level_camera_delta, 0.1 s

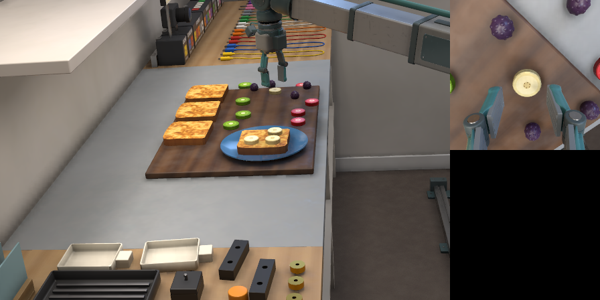R 73 630 1955, 0 100 0, 81 0 59, 45. Base. Camera 1538, -4 39 92, 100 10 0

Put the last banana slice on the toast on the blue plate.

R500499503500500500500 B500500500
